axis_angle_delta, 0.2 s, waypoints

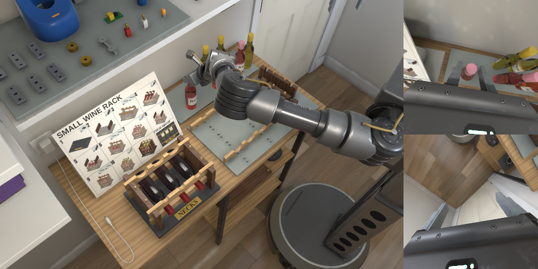R 431 -420 291, 0 0 -100, 68 74 0, 110. L 742 211 198, 66 -12 -74, -18 -98 0, 37. Base. Camera 135 903 1216, 34 -42 -84, -78 -62 0

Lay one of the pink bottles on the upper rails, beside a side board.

right position: 0.0 0.0 0.0
left position: -0.1 -0.1 -0.5; rotation: -0.31 -0.84 0.45 0.6
base: 0.0 0.0 0.0
